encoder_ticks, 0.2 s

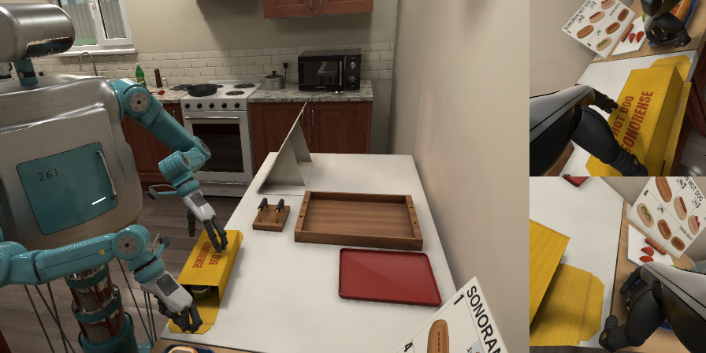R joints 37 -2 -54 77 4 -76 45, 482 36 32, -8 -2 -100, 98 16 -8, 27, tips 16 18 106, 16 76 107, 6 43 74. L joints -5 42 -25 140 6 -85 49, 330 233 91, -1 1 -100, -100 -7 0, 96, tips 16 12 123, 21 -105 125, 4 -106 125. Torso joints 417. Base. Camera 1086 -250 670, -66 63 -41, 71 70 -7
2471,2029,1434,2928,2088,1181,2564,27,16,18,106,16,76,107,6,43,74,1994,2520,1767,3644,2114,1082,2603,96,16,12,123,21,-105,125,4,-106,125,417,0,0,2048

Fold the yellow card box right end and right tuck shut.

2496,2007,1381,2890,2063,1143,2714,28,16,16,106,16,77,107,7,43,74,1984,2597,1799,3633,2226,1172,2540,96,16,12,123,21,-106,124,4,-106,125,417,0,0,2048
